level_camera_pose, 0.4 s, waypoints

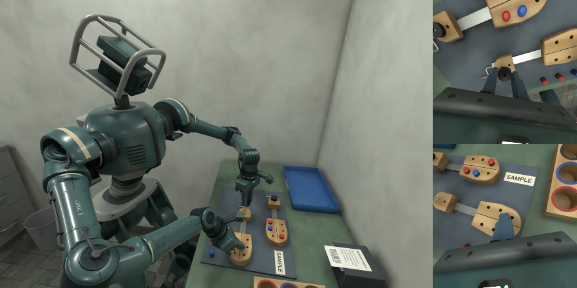R 85 613 524, 60 77 20, 30 1 -95, 0. L 128 574 712, 1 100 0, -67 1 -74, 29. Base. Camera 678, 0 40 92, 100 0 0
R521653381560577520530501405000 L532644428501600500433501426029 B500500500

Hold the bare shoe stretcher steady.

L531649431500600501433500426000
